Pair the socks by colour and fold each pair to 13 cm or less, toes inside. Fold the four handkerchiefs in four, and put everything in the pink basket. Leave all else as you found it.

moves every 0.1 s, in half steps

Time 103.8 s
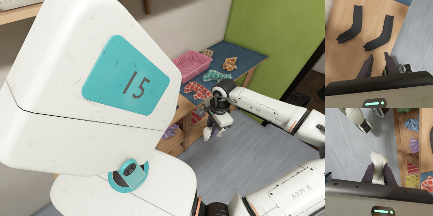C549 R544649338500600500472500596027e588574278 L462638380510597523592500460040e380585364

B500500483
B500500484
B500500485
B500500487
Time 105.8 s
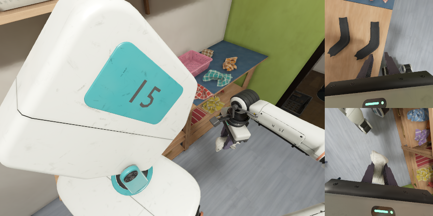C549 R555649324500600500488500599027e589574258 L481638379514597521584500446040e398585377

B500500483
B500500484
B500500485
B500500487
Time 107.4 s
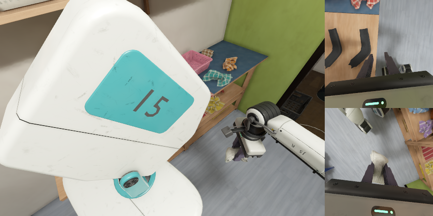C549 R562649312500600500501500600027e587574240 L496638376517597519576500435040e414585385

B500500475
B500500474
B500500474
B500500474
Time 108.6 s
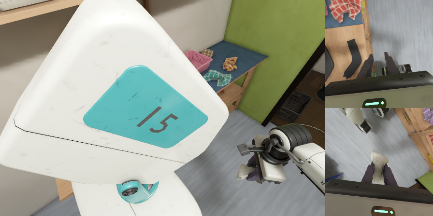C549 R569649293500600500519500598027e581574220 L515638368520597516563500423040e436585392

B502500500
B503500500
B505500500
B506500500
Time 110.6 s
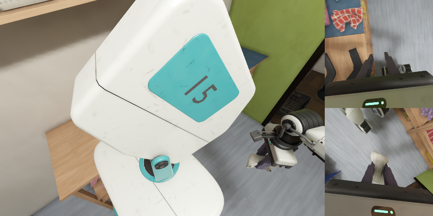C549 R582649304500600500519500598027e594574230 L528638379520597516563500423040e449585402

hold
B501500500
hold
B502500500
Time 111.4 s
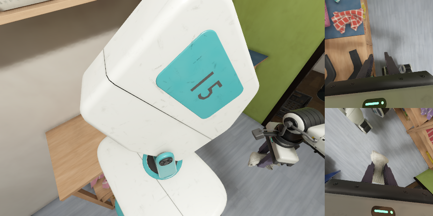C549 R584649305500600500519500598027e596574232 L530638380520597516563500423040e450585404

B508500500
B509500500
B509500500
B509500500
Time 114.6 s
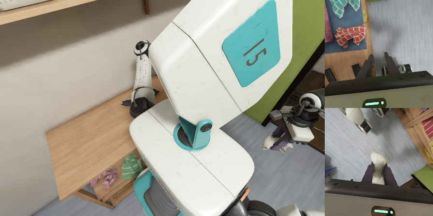C549 R604649322500600500519500598027e616574248 L550638397520597516563500423040e471585420

B507500500
B505500500
B504500500
hold
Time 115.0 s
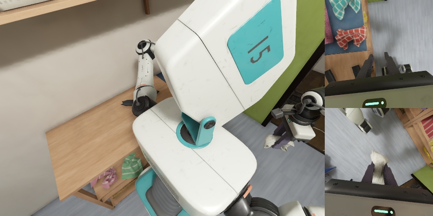C549 R606649323500600500519500598027e618574250 L552638398520597516563500423040e473585422

hold
B501500500
B502500500
B503500500
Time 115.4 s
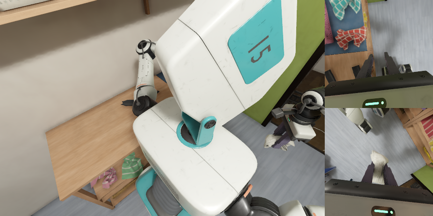C549 R607649324500600500519500598027e619574250 L552638399520597516563500423040e473585422

B505500500
B506500500
B507500500
B508500500
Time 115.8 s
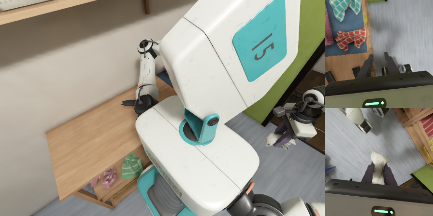C549 R609649325500600500519500598027e621574252 L554638400520597516563500423040e475585423

B509500500
B509500500
B510500500
B510500501
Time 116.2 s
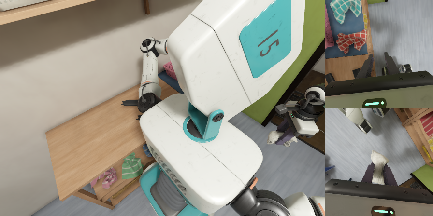C549 R612649328500600500519500598027e624574254 L557638403520597516563500423040e478585426

B510500501
B510500500
B510500500
B509500500
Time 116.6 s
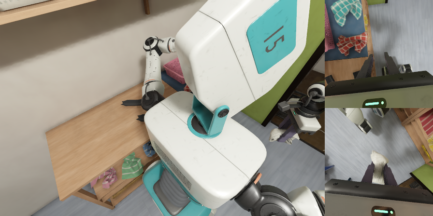C549 R615649331500600500519500598027e627574257 L561638406520597516564500423040e481585429

B509500500
B508500500
B507500500
B506500500
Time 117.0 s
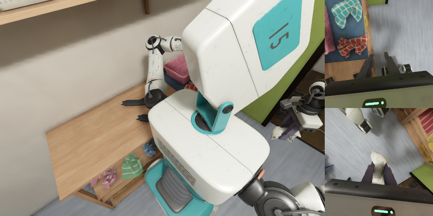C549 R618649333500600500519500598027e630574260 L563638408520597516564500423040e484585431

B504500500
B503500500
hold
hold
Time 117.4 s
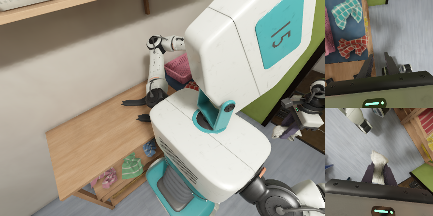C549 R619649334500600500519500598027e631574261 L565638409520597516564500423040e485585432

B501500500
B503500500
B504500500
B506500500
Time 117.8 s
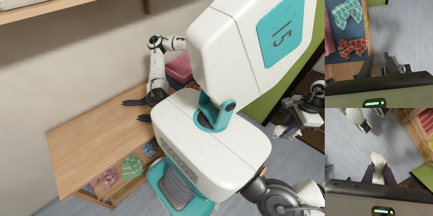C549 R620649335500600500519500598027e632574261 L566638409520597516564500423040e486585433

B507500500
B508500500
B508500500
B509500500
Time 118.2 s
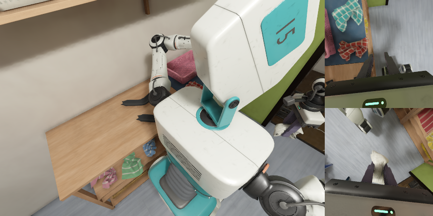C549 R623649337500600500519500598027e635574263 L568638412520597516564500423040e489585435

B510500500
B510500500
B510500500
B510500500
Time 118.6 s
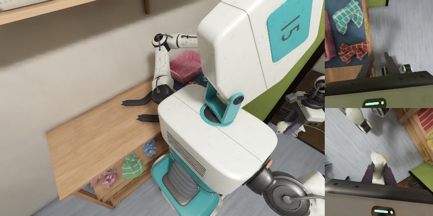C549 R626649340500600500519500598027e638574266 L572638414520597516564500423040e492585438

B510500500
B509500500
B508500500
B507500500
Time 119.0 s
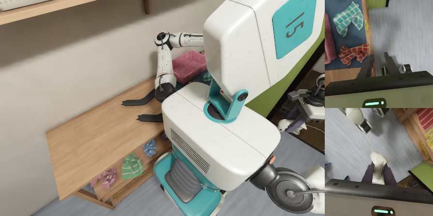C549 R629649342500600500519500598027e641574269 L575638417520597516564500423040e495585440

B506500500
B505500500
B504500500
hold
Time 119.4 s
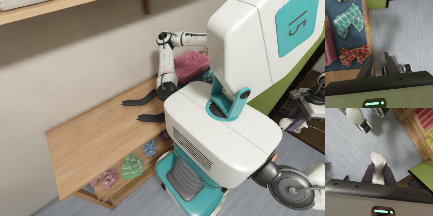C549 R631649344500600500519500598027e643574270 L576638418520597516564500423040e497585442

hold
B501500500
B502500500
B504500501
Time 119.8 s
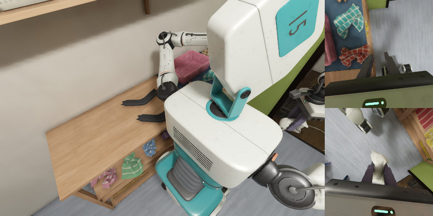C549 R631649344500600500519500598027e643574270 L577638419520597516564500423040e497585442

B505500501
B506500500
B507500499
B509500500
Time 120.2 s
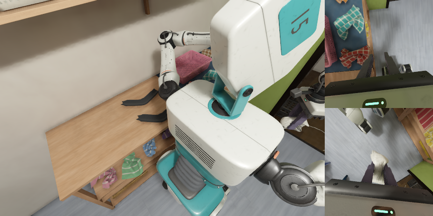C549 R633649346500600500519500598027e645574272 L579638420520597516564500423040e499585443

B509500500
B510500500
B510500500
B510500500
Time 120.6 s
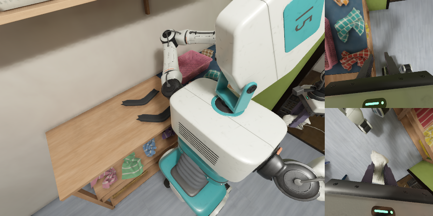C549 R637649348500600500519500598027e649574275 L582638423520597516564500423040e503585446

B510500500
B510500500
B510500500
B509500500
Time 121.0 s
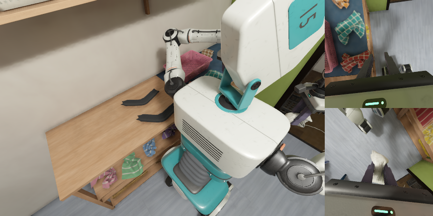C549 R640649351500600500519500598027e652574278 L586638426520597516564500423040e506585449

B508500501
B507500501
B506500500
B505500499
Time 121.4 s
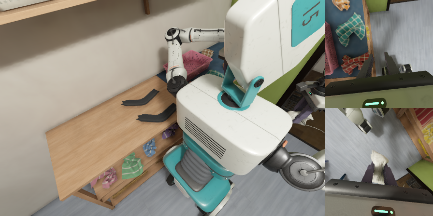C549 R643649353500600500519500598027e655574280 L588638428520597516564500423040e508585451

B504500500
B503500500
hold
hold
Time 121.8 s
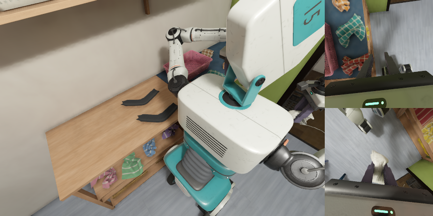C549 R644649354500600500519500598027e656574281 L589638429520597516564500423040e510585452

B502500500
B503500500
B505500500
B506500500
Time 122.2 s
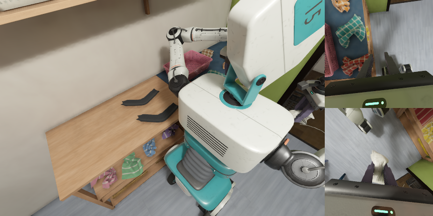C549 R644649355500600500519500598027e657574281 L590638430520597516564500423040e511585453

B507500500
B507500500
B508500501
B509500501
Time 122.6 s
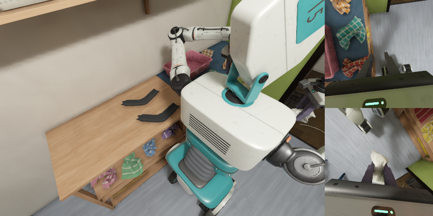C549 R647649357500600500519500598027e659574283 L592638431520597516564500423040e513585455

B510500500
B510500500
B510500500
B510500500
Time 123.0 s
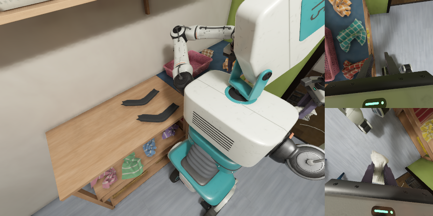C549 R650649360500600500518500598027e663574286 L596638434520597516564500423040e516585457

B510500500
B510500500
B509500500
B508500500
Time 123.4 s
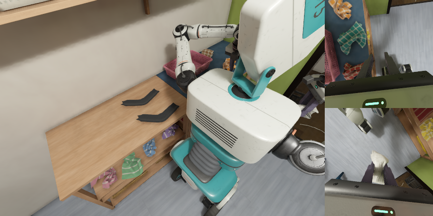C549 R654649363500600500519500598027e666574289 L599638437520597516564500423040e520585460

B507500500
B506500500
B505500500
B504500500
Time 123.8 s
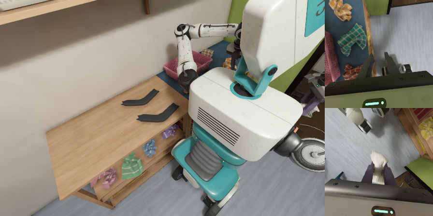C549 R656649364500600500518500598027e668574291 L601638439520597516564500423040e522585462

B503500500
hold
B501500500
B502500500
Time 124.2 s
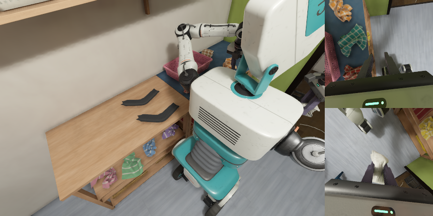C549 R657649365500600500518500598027e669574291 L602638439520597516564500423040e522585462

B504500500
B506500500
B508500500
B509500500
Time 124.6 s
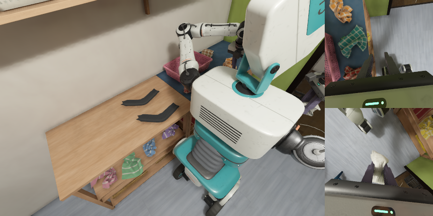C549 R658649366500600500518500598027e671574293 L604638441520597516564500423040e524585464

B510500500
B510500500
B509500500
B509500500
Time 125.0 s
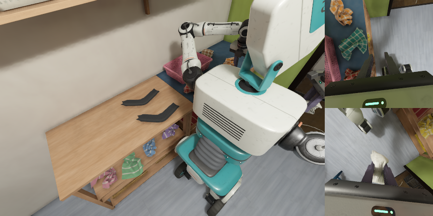C549 R662649369500600500518500598027e674574296 L607638444520597516564500423040e528585467

B508500500
B507500500
B505500500
B504500500
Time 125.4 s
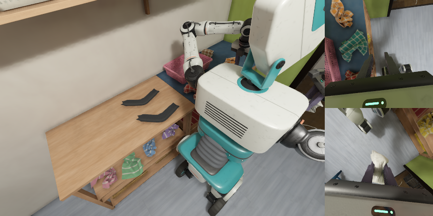C549 R664649371500600500519500598027e676574298 L610638446520597516564500423040e530585469

hold
hold
hold
hold
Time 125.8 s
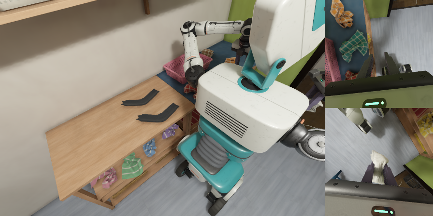C549 R664649371500600500518500598027e677574298 L610638446520597516564500423040e530585469

hold
hold
B500500501
B500500503
B500500506
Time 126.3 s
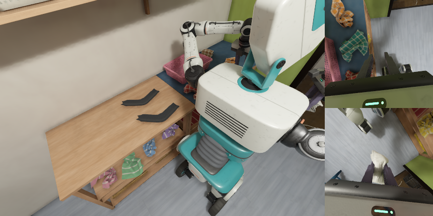C549 R664649372500600500518500598027e677574298 L609638446520597516564500423040e530585469

B500500508
B500500510
B500500512
B500500514
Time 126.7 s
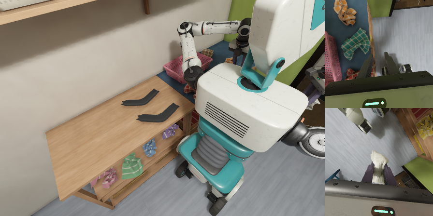C549 R663649375500600500515500599027e678574302 L606638448519597517567500426040e526585468

B500500515
B500500516
B500500516
B500500516
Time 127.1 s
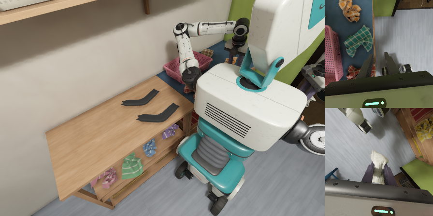C549 R661649380500600500510500600027e680574308 L600638450518597518570500429040e520585466

B500500516
B500500516
B500500515
B500500513
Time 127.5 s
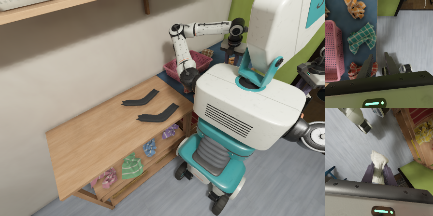C549 R659649385500600500505500600027e681574314 L595638452518597519574500432040e514585464

B500500511
B500500509
B500500507
B500500505
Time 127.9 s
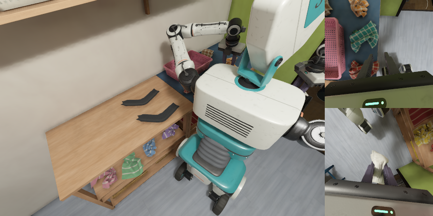C549 R658649388500600500502500600027e682574317 L592638453517597519575500434040e510585463

hold
B500500503
B500500508
B500500515
